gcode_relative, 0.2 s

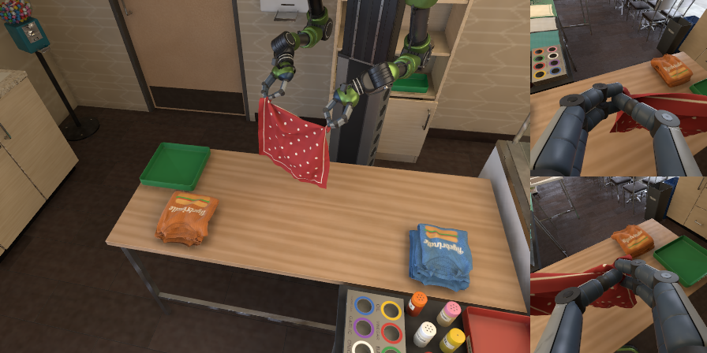R 444 -132 402, 85 -1 -53, -2 -100 0, 0, tips 0 -4 141, 12 4 144, -12 6 145. L 449 148 401, 85 -1 -53, -1 -100 0, 0, tips 0 0 139, 12 -3 144, -12 0 143. Base. Camera 1322 619 1190, -50 -46 -73, -63 78 -6

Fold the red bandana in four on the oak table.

T1 G91 G1 X-1.1 Y2.8 Z-12.5 A-0.1 B1.5 C0.5 S0.0
T2 G91 G1 X-0.7 Y2.3 Z-12.5 A0.0 B1.3 C0.0 S0.0
